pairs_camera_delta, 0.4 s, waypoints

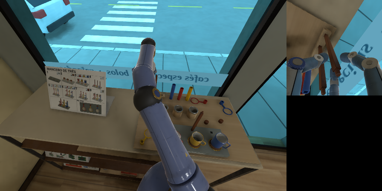R 33 -121 819, 3 50 87, 12 -86 49, 27, tips 0 -21 146, 18 11 146, -18 11 147. Base. Camera 699, 0 -70 -72

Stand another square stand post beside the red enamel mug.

position x=+0 y=+0 z=+0 grip=-27 thumb thumb_x=+0 thumb_y=+10 thumb_z=+0 index index_x=-7 index_y=-4 index_z=+0 middle middle_x=+8 middle_y=-4 middle_z=+0 | base forward=+0 left=+1 turn_left=+0.0
